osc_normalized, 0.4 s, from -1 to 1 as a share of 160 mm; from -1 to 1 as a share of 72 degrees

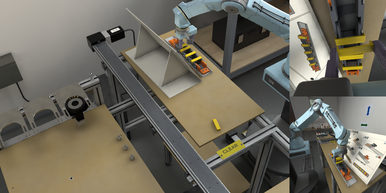R 422 -456 72, 4 1 -100, -100 -1 -4, 58. Base. Camera 1260 767 1272, -30 -62 -73, -86 50 -7

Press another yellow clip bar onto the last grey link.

[0.006, -0.277, -0.090, -0.002, -0.001, -0.014, -0.35, 0.000, 0.000, 0.000]
